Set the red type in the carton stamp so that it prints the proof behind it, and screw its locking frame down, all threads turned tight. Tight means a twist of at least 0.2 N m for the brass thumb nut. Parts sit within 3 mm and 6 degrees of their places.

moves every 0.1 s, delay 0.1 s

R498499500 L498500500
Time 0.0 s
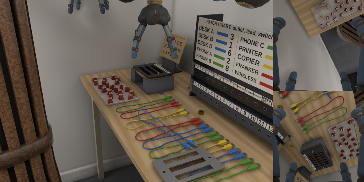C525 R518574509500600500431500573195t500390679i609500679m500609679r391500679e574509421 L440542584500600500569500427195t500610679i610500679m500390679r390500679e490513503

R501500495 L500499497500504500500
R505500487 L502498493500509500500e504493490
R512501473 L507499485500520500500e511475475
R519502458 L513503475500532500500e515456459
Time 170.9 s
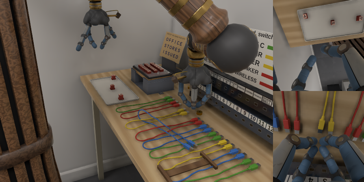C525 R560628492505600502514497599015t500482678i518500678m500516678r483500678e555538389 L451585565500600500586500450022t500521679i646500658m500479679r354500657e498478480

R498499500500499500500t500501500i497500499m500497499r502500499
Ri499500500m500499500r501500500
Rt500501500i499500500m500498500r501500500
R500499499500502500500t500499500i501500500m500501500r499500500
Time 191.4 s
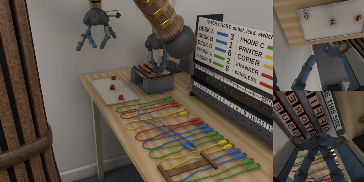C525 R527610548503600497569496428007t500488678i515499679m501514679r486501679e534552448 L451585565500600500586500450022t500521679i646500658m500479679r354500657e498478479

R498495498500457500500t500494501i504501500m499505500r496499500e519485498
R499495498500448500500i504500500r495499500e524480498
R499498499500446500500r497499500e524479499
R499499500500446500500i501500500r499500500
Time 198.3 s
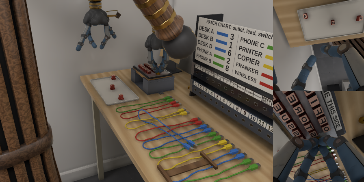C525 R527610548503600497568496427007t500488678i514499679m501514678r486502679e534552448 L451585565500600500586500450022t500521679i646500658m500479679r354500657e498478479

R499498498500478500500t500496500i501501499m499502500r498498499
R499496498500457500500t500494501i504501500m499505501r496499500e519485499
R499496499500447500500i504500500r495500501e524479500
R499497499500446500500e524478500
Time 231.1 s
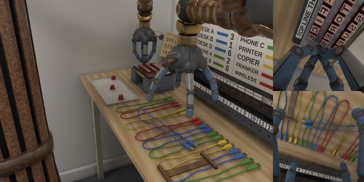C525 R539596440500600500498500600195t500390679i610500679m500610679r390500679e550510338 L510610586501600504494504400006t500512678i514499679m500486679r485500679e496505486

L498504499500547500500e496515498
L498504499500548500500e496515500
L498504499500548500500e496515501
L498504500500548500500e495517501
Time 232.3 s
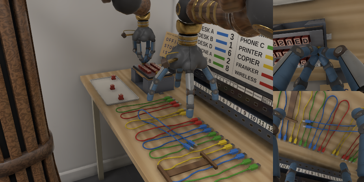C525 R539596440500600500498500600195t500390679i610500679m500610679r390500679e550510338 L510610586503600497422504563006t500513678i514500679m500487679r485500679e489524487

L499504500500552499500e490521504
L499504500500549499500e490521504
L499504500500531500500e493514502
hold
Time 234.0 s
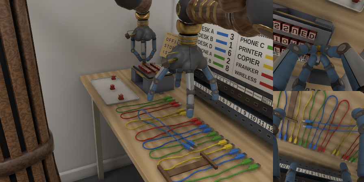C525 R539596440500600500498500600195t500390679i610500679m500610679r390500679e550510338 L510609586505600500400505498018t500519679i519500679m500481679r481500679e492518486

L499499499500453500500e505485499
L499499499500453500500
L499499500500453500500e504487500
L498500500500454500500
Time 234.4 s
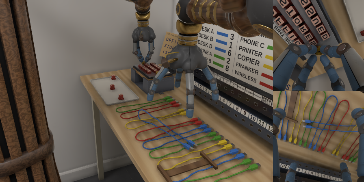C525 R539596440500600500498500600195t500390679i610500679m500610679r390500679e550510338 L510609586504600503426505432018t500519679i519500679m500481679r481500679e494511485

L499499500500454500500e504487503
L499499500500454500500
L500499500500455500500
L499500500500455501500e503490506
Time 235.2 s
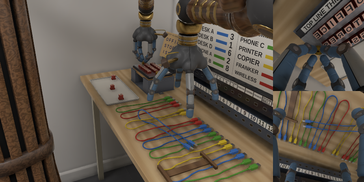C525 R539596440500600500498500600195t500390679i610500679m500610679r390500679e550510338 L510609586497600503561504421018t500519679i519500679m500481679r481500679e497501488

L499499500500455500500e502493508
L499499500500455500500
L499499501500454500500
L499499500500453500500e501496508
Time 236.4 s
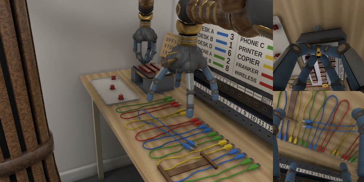C525 R539596440500600500498500600195t500390679i610500679m500610679r390500679e550511338 L510610586498600495545505589017t500519679i518500679m500482679r482500679e499494497

L498500500500498500500i501500500m500505500r503500500
Lt500497498i496500497m500503498r504500497
Lt500495497i493500497m500504497r506500496
Lt500495498m500504497
Lm500503498
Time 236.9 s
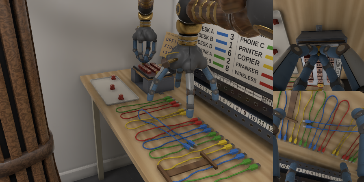C525 R539596440500600500498500600195t500390679i610500679m500610679r390500679e550510338 L510610586498600495540505591011t500517678i516500678m500486678r485500678e499494497

L499501500
hold
hold
L499502499500522500500e499505498
L499503499500543500500
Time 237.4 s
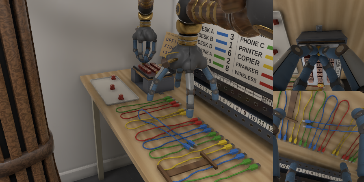C525 R539596440500600500498500600195t500390679i610500679m500610679r390500679e550510338 L510610586498600496544505590008t500514677i515500678m499486678r485500678e499494497

L499503499500549500500e499507497
L499503499500549500500
L499503499499549499500
L499503499499549500500e498509494
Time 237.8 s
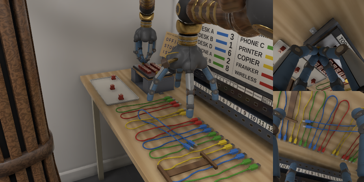C525 R539596440500600500498500600195t500390679i610500679m500610679r390500679e550510338 L510610586495600498592505538008t500514677i515500678m499486678r485500678e498496494

L499503499500549500500
L499503499500548500500e498508492
L499503499499547500500
L499503499499547500500
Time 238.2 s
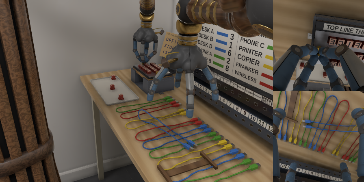C525 R539596440500600500498500600195t500390679i610500679m500610679r390500679e550510338 L510610586495600502595505469008t500514677i515500678m499486678r485500678e497499491

L498503498500547499500m501504498e498508494
L498503498500547499500
L498503498499547500500r505500498e498509496
L499503499499547500500
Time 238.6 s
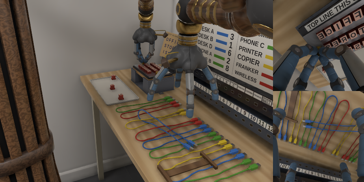C525 R539596440500600500498500600195t500390679i610500679m500610679r390500679e550510338 L510610586498600504553505415008t500513677i515499678m499486678r485500678e497502488

L498503499500547500500e497511496
L498503498500547500500
L498503499500547500500e496514498
L498503499499547500500
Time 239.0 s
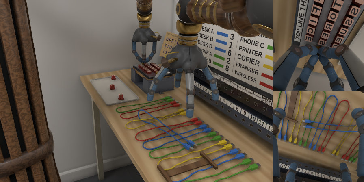C525 R539596440500600500498500600195t500390679i610500679m500610679r390500679e550510338 L510610586501600505486505401008t500513677i515499678m499486678r485500678e496506486

L498503499499547500500e496514500
L498503499500547500500e496514500
L498503499500548500500
L498503499500549500500e495516502
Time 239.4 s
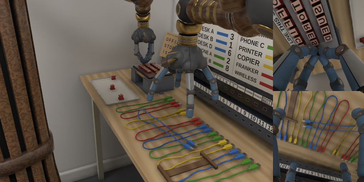C525 R539596440500600500498500600195t500390679i610500679m500610679r390500679e550510338 L510610586504600503426505433008t500513677i515499678m499486678r485500678e494511485

L498503499500549500500
L498503499500548500500e494518503
L498503499500549500500e494517504
L498503499500550500500
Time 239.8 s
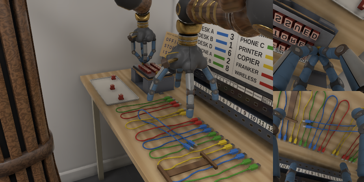C525 R539596440500600500498500600195t500390679i610500679m500610679r390500679e550510338 L510610586505600500400505499008t500514677i515499678m499486678r485500678e492518485

L498503499500551500500e493519506
L498503499499551500500
L498503500499551500500e491520506
L498504500500552500500e491520505
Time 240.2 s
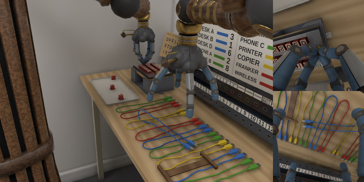C525 R539596440500600500498500600195t500390679i610500679m500610679r390500679e550510338 L510610586503600496433505574008t500514677i515500678m499486678r485500678e488528488

L498504500500551500500e490520505
L498503500500535500500e492515504
L498503500500515500500
hold
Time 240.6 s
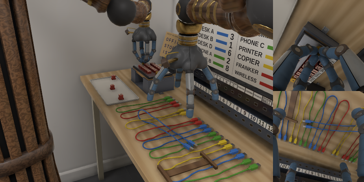C525 R539596440500600500498500600195t500390679i610500679m500610679r390500679e550510338 L510610586501600496478504597008t500514677i515500678m500486678r485500678e485533488

hold
L498502500r504500498
L498500500500497500500t500501500i498500499m500500499r502500499
L498497500500479500500t500504501i502500500m500497500r498500500
L498495500500459500500t500505501i504500500m500495501r496500500e510481498
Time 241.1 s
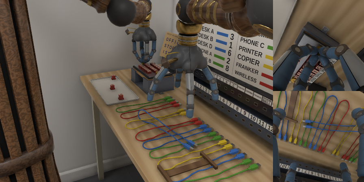C525 R539596440500600500498500600195t500390679i610500679m500610679r390500679e550510338 L510610586501600496476504597008t500514677i515500678m500486678r485500678e485533488

L498496499500451500500i504500501r496500501e512477497
L499497499500450500500e510479497
L498499499500450500500
L499499500500451500500e507482498
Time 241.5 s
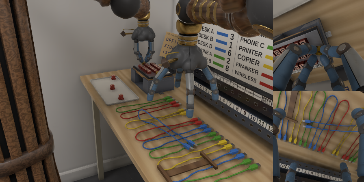C525 R539596440500600500498500600195t500390679i610500679m500610679r390500679e550510338 L510609586504600497420505560017t500519678i518500679m500482679r482500679e489525487

L498499500500451500500
L499499500500452500500e506483498
L499500499500452501500
L499499499500452500500e506483500
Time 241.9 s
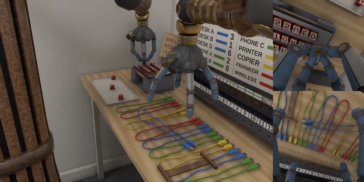C525 R539596440500600500498500600195t500390679i610500679m500610679r390500679e550510338 L510609586505600500401505490018t500519678i519500679m500482679r481500679e492517485

L498499499500453500500
L499499500500453500500
L499500500500454500500e504488502
L499499500500455500500
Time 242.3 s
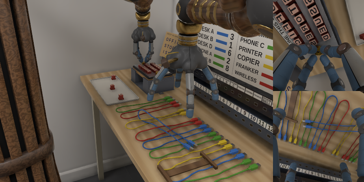C525 R539596440500600500498500600195t500390679i610500679m500610679r390500679e550510338 L510609586503600503432504427018t500519678i519500679m500482679r481500679e494511484

L499499500500455500500
L499499500500454500500e503489504
L499499500500454500500
L499499500500455500500e503490506
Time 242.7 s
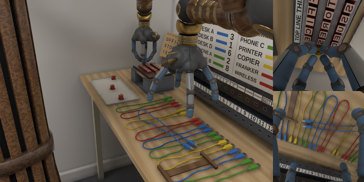C525 R539596440500600500498500600195t500390679i610500679m500610679r390500679e550510338 L510609586500600504503504400018t500519678i519500679m500482679r481500679e496504486

L499499500500455500500
L499499500500454500500
L498500500500454500500e502493508
L499499500500455500500
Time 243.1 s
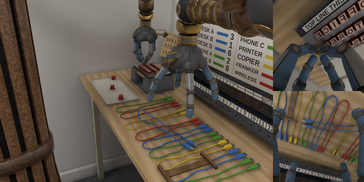C525 R539596440500600500498500600195t500390679i610500679m500610679r390500679e550510338 L510609586497600503560504420018t500519678i519500679m500482679r481500679e497502487

L499499500500455500500e502493509
L499500500500454500500
L499499501500453500500
L499499500500453500500e502493510
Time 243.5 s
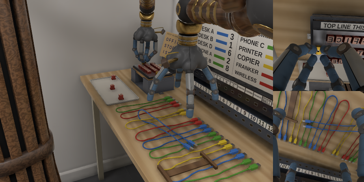C525 R539596440500600500498500600195t500390679i610500679m500610679r390500679e550510338 L510609586495600501597505477018t500519678i519500679m500482679r481500679e498499491

L498500500500453500500
L498501501500453500500
L498503501500453500500e500499507
L499503500500452500500e501495509
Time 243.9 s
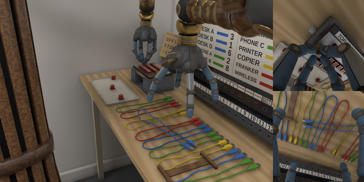C525 R539596440500600500498500600195t500390679i610500679m500610679r390500679e550510338 L510610586496600497588505546018t500519678i519500679m500482679r481500679e498496494

L499502500500452500500t500499501i498500500m500501500r502500500
L498501500500467500500t500496501i495500500m500505500r505500500
L498500500500487500500t500501500i497500500r505500500
Li500500499m500505500r501500500
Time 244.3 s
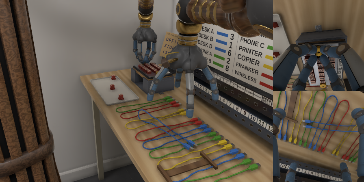C525 R539596440500600500498500600195t500390679i610500679m500610679r390500679e550510338 L510611586498600496543505590015t500518679i518500680m500483679r483500679e498495496

Lt500496498i495500497m500503498r505500497
Lt500493498i492499496m500504497r507500496
hold
Li495500498
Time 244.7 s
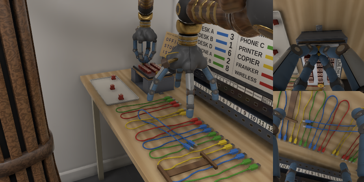C525 R539596440500600500498500600195t500390679i610500679m500610679r390500679e550510338 L510610586498600495541505591009t500515678i515500678m500487678r485500679e498495496

hold
hold
L498503499500522500500e499505498
L499503499500543500500e499506498
L499504498500549500500
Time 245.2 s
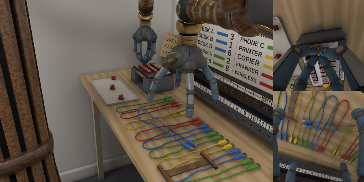C525 R539596440500600500498500600195t500390679i610500679m500610679r390500679e550510338 L510610586497600496559505580007t500514678i515500678m499486678r485500679e498495496

L499504498500549500500
L499504498500549500500e498510493
L499504498499549500500e499506496
L499504499499549500500e498509494
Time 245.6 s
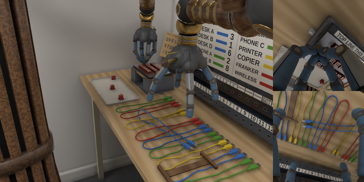C525 R539596440500600500498500600195t500390679i610500679m500610679r390500679e550510338 L510610586495600499598505521007t500513677i515499679m499486678r486500678e498498493

L498504498499549500500e498509494
L498504498499548500500
L499504498499547500500
L498504498500547500500e497511492
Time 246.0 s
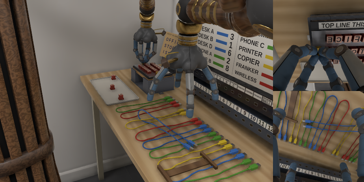C525 R539596440500600500498500600195t500390679i610500679m500610679r390500679e550510338 L510610586496600503583505445007t500513677i515498678m499486678r486500678e497501489

L498504498500547499500e498508495
L498504498499547500500e498508497
L499504498499547500500
L498504498499547500500
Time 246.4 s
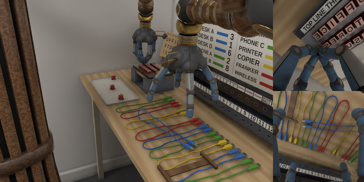C525 R539596440500600500498500600195t500390679i610500679m500610679r390500679e550510338 L510610586498600505537505407007t500513677i515498678m499486678r486500678e496503487

L498504498499547500500e496514496
L498504498499547500500e497511499
L498504498499547500500e496513499
L499504498500547500500e495517499
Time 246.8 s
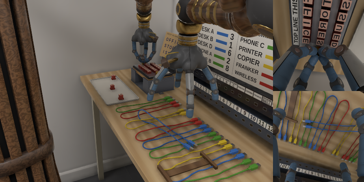C525 R539596440500600500498500600195t500390679i610500679m500610679r390500679e550510338 L510611586502600504469505405007t500512677i515498678m499486678r486500678e495508485

L499504498500547500500e495517500
L498504498499548500500e495516502
L498504499499549500500e495517503
L498504498499549500500e494518503
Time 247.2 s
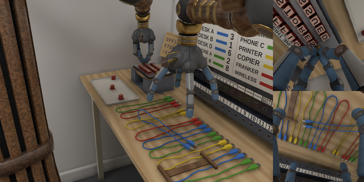C525 R539596440500600500498500600195t500390679i610500679m500610679r390500679e550510338 L510611586504600502411505456007t500513677i515498678m499486678r486500678e493515485

L498504498500549500500e494518504
L498504498500550500500e493519504
L498504498499551500500e492521505
L498504499499551500500e492521506
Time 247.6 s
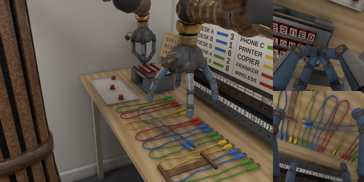C525 R539596440500600500498500600195t500390679i610500679m500610679r390500679e550510338 L510611586505600500402505518007t500513677i514498678m499486678r485500678e491521485

L498504499499552500500e491521506
L498504499500553500500e490521506
L498504499500553500500e489522505
L498504499499551500500e490521506
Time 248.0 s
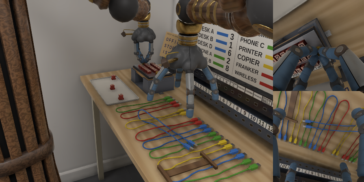C525 R539596440500600500498500600195t500390679i610500679m500610679r390500679e550510338 L510611586503600497442504581007t500513677i514499678m499486678r485501678e487529487

L498504499499534500500e493514505
hold
L498504499500503500500
hold
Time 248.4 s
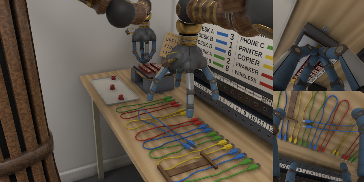C525 R539596440500600500498500600195t500390679i610500679m500610679r390500679e550510338 L510611586501600496477504597007t500513677i514499678m499487678r485501678e484534488

hold
L498502499t500501500i497501498m501501499r503499498
L498500499499498500500t500503500i501501499m501498500r499499499
L498498499499481500500t500505501i504501500m501495501r496499500
L498496499500461500500t500505502i504500501r496499501e509483498
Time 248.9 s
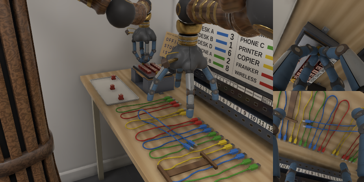C525 R539596440500600500498500600195t500390679i610500679m500610679r390500679e550510338 L510610586502600495466505594011t500516677i515500678m500485678r484500678e485533488

L498495499500451500500m500496501e511477496
L498497499500449500500e510479497
L498499500500449501500
L499500500500450501500e508482498
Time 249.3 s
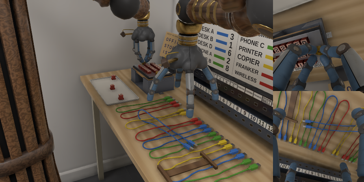C525 R539596440500600500498500600195t500390679i610500679m500610679r390500679e550510338 L510609586504600497415505553018t500519679i518500679m500481679r481500679e488526486

L499499500500451500500
L499499499500451500500e507482498
L498499499500452500500
L499499499500453500500e506483499
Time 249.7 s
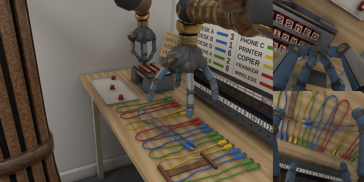C525 R539596440500600500498500600195t500390679i610500679m500610679r390500679e550510338 L510610586505600500402505481018t500519679i518500679m500481679r481500679e492518485

L499499500500453500500
L499499500500453501500
L499500500500454501500e504487501
L499500500500454500500
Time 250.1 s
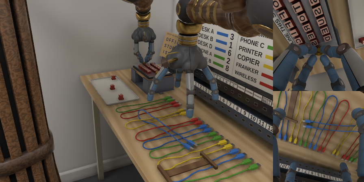C525 R539596440500600500498500600195t500390679i610500679m500610679r390500679e550510338 L510610586502600503445504416018t500519679i518500679m500481679r481500679e494510484

L499499500500455500500e504487503
L498499499500455500500
L499499500500455500500e503489504
L499500500500454500500
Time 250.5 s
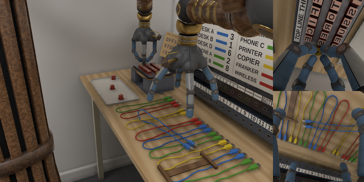C525 R539596440500600500498500600195t500390679i610500679m500610679r390500679e550510338 L510609586500600504503504400018t500519679i518500679m500481679r481500679e495506485

L499499500500454500500
L499499500500455500500e503491508
L499499501500455500500
L499499501500455500500
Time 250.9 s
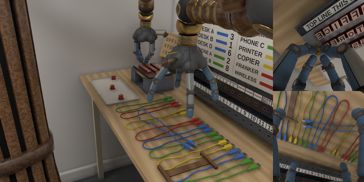C525 R539596440500600500498500600195t500390679i610500679m500610679r390500679e550510338 L510609586497600502572504431018t500519679i518500679m500481679r481500679e497501488

L499499500500455500500e502493508
L499499500500454500500
L498499501501453500500
L498500500500453500500e501496507
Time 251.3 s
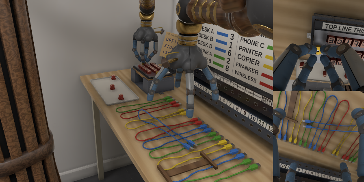C525 R539596440500600500498500600195t500390679i610500679m500610679r390500679e550510338 L510609586495600500599505485018t500519679i518500679m500481679r481500679e498499490

L499501500500453500500
L499502501500453500500e501495509
L498503501500453500500
L498502500500452500500e501495509
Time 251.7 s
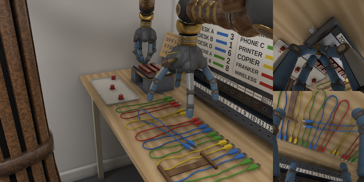C525 R539596440500600500498500600195t500390679i610500679m500610679r390500679e550510338 L510610586497600497579505561018t500519679i518500679m500481679r481500679e498496494

L498502499500452500500t500498500i499500500m500501500r502500500
L499501500500467500500t500499499i495500500m500505500r504500500
L498501500
Li494500500m500505500r502500500
